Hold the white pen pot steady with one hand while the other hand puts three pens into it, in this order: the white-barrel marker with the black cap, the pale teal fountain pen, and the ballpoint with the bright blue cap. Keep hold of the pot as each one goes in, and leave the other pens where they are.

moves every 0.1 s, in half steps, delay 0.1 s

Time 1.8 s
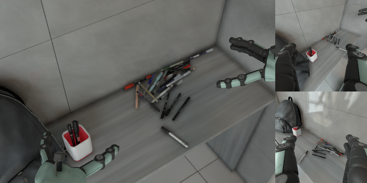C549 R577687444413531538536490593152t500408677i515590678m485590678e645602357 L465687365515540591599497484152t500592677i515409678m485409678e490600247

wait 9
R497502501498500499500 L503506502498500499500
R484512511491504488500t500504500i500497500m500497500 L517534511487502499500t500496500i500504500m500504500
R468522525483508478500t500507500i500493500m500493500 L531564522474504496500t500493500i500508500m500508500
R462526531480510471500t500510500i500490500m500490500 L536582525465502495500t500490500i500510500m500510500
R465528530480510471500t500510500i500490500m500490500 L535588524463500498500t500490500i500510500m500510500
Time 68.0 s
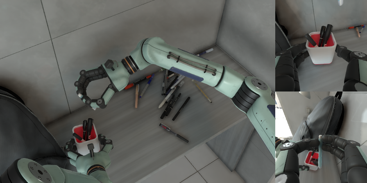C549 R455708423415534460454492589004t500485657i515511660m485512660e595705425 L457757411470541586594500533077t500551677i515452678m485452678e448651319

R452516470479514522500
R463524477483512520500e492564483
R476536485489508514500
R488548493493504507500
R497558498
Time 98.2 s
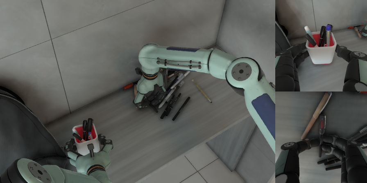C549 R515774471500600500581500559005t500485659i515513660m485513660e584679421 L456757411470541586594500533077t500551677i515452678m485452678e448651319

Rt500499500i500501500m500501500
Rt500497500i500503500m500503500
Rt500494500i500506500m500506500
Rt500494500i500506500m500506500
hold
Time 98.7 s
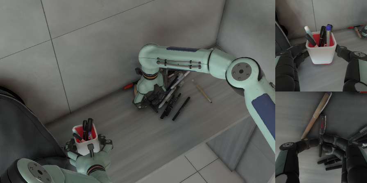C549 R515774471500600500581500559012t500482659i515516660m485516660e584679421 L456757411470541586594500533077t500551677i515452678m485452678e448651319

hold
Ri500501500
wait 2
R500486500t500502500i500499500m500499500
R500470500t500503499i500498499m500498499
R504458500t500502500i500499500m500499500
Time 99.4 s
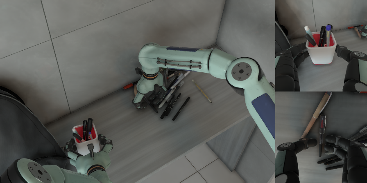C549 R515773471500600500581500559020t500478659i515520660m485520660e584679421 L456757411470541586594500533077t500551677i515452678m485452678e448651319

R513456501i500499500
R531462503
R551470506500502500500
R575484509500506500500
R593496513498506499500
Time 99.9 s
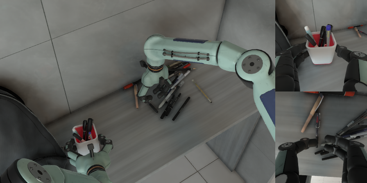C549 R521763471500600500581500558017t500480659i515519660m485519660e591670421 L456757411470541586594500533077t500551677i515452678m485452678e448651319

R605504513498506499500
R606506512498506499500
R606506512500506500500
R605508513500506500500
R606508515500506500500
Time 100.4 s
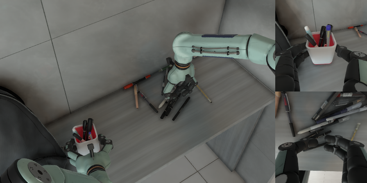C549 R548763475500600500585500553017t500480659i515519660m485519660e613663422 L456757411470541586594500533077t500551677i515452678m485452678e448651319

R607506513498506499500
R607506513498506499500
R599506512500506500500
R561504508500504500500
R522500502
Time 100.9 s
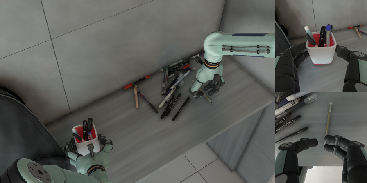C549 R576765478500600500587500548017t500480659i515519660m485519660e632659420 L457757411470541586594500533077t500551677i515452678m485452678e448651319

hold
hold
R499516502500502500500 Lt500488499i500508500m500508500
R498530503 Lt500496500i500503500m500503500
R498532503500502500500 Lt500501500i500500499m500500499
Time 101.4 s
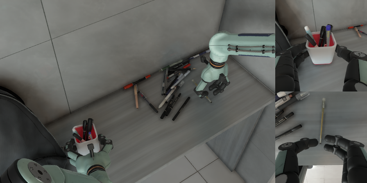C549 R578767478500600500588500548017t500480659i515519660m485519660e633660420 L457757411470541586594500533077t500551677i515452678m485452678e448651319

R498524503 Li500499500m500500499
R499518502 Lt500501500m500499500
R498516499 Li500499500
R500514500 Lt500503500i500498500m500497500
R500512500 Lt500507500i500493500m500493500
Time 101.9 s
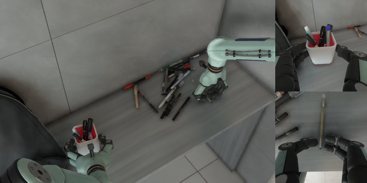C549 R578773479500600500588500547017t500480659i515519660m485519660e632664421 L457757411470541586594500533081t500554677i515450678m485450678e448651319

Lt500510500i500490500m500490500
Lt500508500i500490500m500490500
hold
Lt500501500m500497500
Rt500501500i500498500m500498500
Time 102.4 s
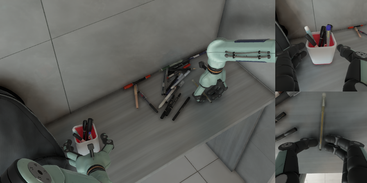C549 R578774479500600500588500547017t500480659i515519660m485519660e632665422 L456757411470541586594500533102t500564677i515439678m485438678e448651319

Rt500504500i500495500m500495500
hold
Rt500504500i500495500m500495500
Rt500504500i500495500m500495500
Ri500495500m500495500
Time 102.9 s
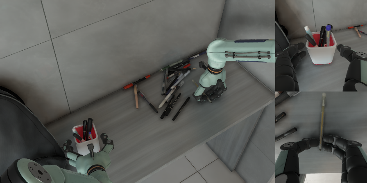C549 R578774479500600500588500547007t500484659i515513660m485514660e632665422 L457757411470541586594500533103t500564677i515438678m485438678e448651319

Rt500504500i500495500m500495500
Rt500499500i500500501m500495500
Rt500502498i500498499m500498499
hold
Rt500504498i500497499
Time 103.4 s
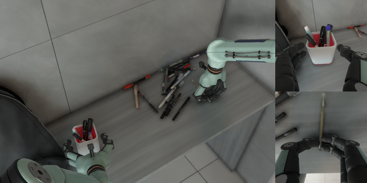C549 R578774479500600500588500547002t500486658i515510660m485510660e632665421 L457757411470541586594500533103t500564677i515438678m485438678e448651319

Rm500498499
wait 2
R500498500
R500494500
R500488500
R500484500
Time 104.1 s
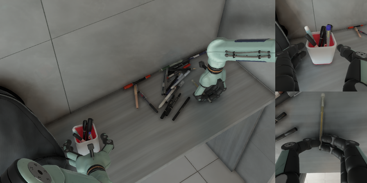C549 R578774479500600500588500547000t500487658i515509660m485510660e632664421 L456757411470541586594500533103t500564677i515438678m485438678e448651319

R498478499
R498476499
R500476500
R500480500
R500488500
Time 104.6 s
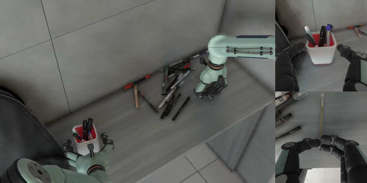C549 R578768479500600500588500547000t500487658i515509660m485509660e633661420 L456757411470541586594500533103t500564677i515438678m485438678e448651319

hold
hold
R456492499498496499500 L504492486
R412482494498492499500 L511484471
R390476491498488499500 L511482464
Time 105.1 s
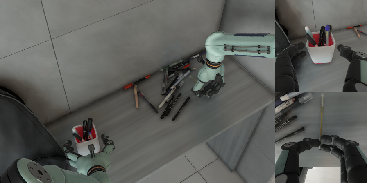C549 R572766479500600499587500548000t500487658i515509660m485509660e631661420 L458756409470541586594500533103t500564677i515438678m485438678e448651319

R394478493499488497500 L512484465
R394486493498490499500 L513478468498502499500
R392496492498492499500 L513474468496502500500
R394504493500494500500 L514466466492504497500
R395512494500494500500 L519460469488504497500
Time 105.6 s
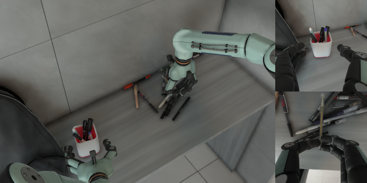C549 R543762477502600498583500556000t500487658i515509660m485509660e609665423 L461750400471543585595500532103t500564677i515438678m485438678e448644313

R405516493 L518454471484506495500
R417520493502498501500 L518452471483506494500
R439524495502498501500 L519450469483506494500
R462526497 L520454472483506494500
R481526500t500502499i500497498 L512470484488504497500
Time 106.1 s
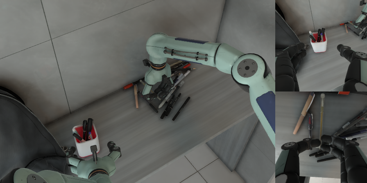C549 R522768475502600497581500559000t500487658i515509660m485509660e587676422 L466738392478556580596500527103t500564677i515438678m485438678e458624300

R494522501
R499518502 L500500500
R500514500
R501508498
hold
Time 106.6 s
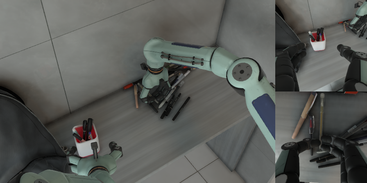C549 R520773475502600498581500559000t500487658i515509660m485510660e585680421 L467736390479559578597500526103t500564677i515438678m485438678e462618295

hold
hold
Rt500501500i500499499m500499500
Rt500500499i500500501m500499500
Rt500499500i500501500m500501500
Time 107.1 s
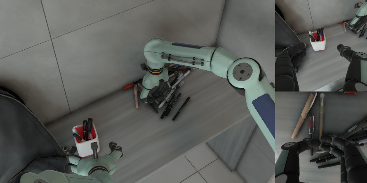C549 R521773475502600498581500559000t500487658i515509660m485509660e585680422 L467736390479559578597500526103t500564677i515438678m485438678e462618295

Rt500499500
Rt500498500i500502500m500502500
Rt500496500i500506500m500505500
Rt500493500i500509500m500508500
Rt500492500i500509500m500509500
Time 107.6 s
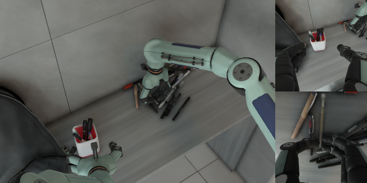C549 R521773475501600498581500559007t500484658i515513660m485513660e585680422 L467736390479559578597500526103t500564677i515438678m485438678e462618295

Rt500493501
Rt500495501
Ri500502500
Rt500498501i500501500
hold
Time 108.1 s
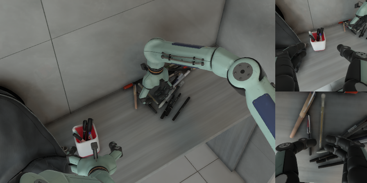C549 R521773475501600498581500559022t500476658i515521660m485520660e585680422 L467736390479559578597500526103t500564677i515438678m485438678e462618295

hold
hold
R500488500
R500472500
R501454498t500502500
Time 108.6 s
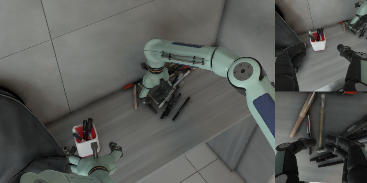C549 R521771475501600498581500559023t500475659i515521660m485520660e585679422 L467736391479559578597500526103t500564677i515438678m485438678e462618295

R504446493503498502500t500503500
R513444482506496506500
R523442474509496508500
R529446469511496509500
R530452462511496512500
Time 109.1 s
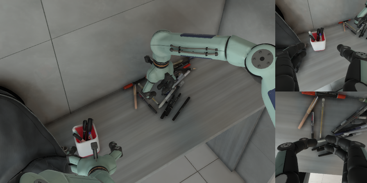C549 R524757471497600504580500561021t500477659i515521660m485521660e595666421 L467736391479559578597500526103t500564677i515438678m485438678e462618295

R532458461513494513500e585434485
R534456460515494514500
R536454457515494517500
R539450453517492518500
R538452458521490520500
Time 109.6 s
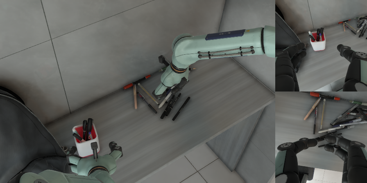C549 R532745461483597518576501565020t500478659i515521660m485521660e617646415 L467736391479559578597500526103t500564677i515438678m485438678e462618295

R536458466522490521500
R527466479523490524500
R518474490525490525500
R512480496522490521500
R509486496517492518500
